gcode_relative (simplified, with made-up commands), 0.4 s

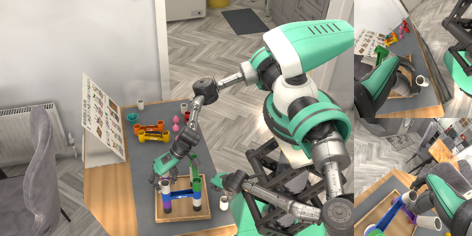R 572 121 908, 2 0 -100, 98 18 2, 42, tips 15 18 124, 24 75 125, 6 75 126, -10 42 57, -22 40 53. L 344 149 824, 0 0 -100, -17 98 0, 46, tips 15 -16 124, 24 -77 125, 6 -78 125, -10 -41 66, -22 -39 59. Base. Camera 647 967 1942, -12 -76 -64, -98 19 -4

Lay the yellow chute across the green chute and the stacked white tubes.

T1 G91 G1 X-0.3 Y-33.5 Z42.8 A-0.2 B0.1 C3.4 S43.7
T1 M100 (thumb) 0.4 1.3 0.0
T1 M100 (index) 0.0 -1.9 0.0
T1 M100 (middle) 0.0 -1.4 0.0
T1 M100 (ring) 0.2 -2.1 5.0
T1 M100 (little) -0.4 -0.2 3.5
